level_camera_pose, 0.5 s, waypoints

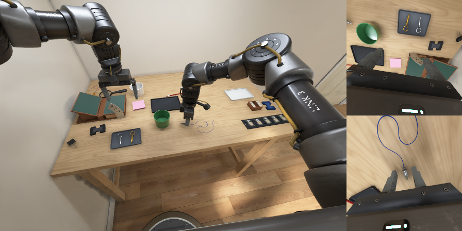R 78 551 475, -1 100 -1, -11 -1 -99, 39. L -225 371 460, 0 100 0, -99 0 -12, 110. Base. Camera 582, 0 73 68, 100 0 0
R519638369499600499489499401039 L444593365500600500401500488110 B500500500

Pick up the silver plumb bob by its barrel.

R519642369500600500490500400036
